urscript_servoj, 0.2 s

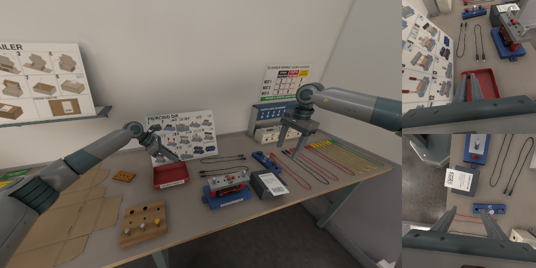R joints 123 72 -114 98 -79 96 -68, 534 -527 999, 0 1 -100, 100 5 0, 76. L joints 75 23 -70 77 98 -68 -40, 717 -22 900, 3 -64 -76, -100 -5 0, 11. Torso joints 625. Base. Camera 144 -23 1375, 84 -20 -50, -24 -97 0
servoj([2.1460, 1.2551, -1.9841, 1.7133, -1.3796, 1.6781, -1.1905]) # right
rq_move(104) # right
servoj([1.3161, 0.4033, -1.2182, 1.3402, 1.7132, -1.1951, -0.6922]) # left
rq_move(233) # left
set_torso([0.625])
set_base([0.000, 0.000, 0.0000])

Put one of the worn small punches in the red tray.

servoj([1.2970, 0.4041, -1.2239, 1.3408, 1.7041, -1.1794, -0.7013]) # left
rq_move(255) # left
set_base([0.000, 0.000, 0.0004])
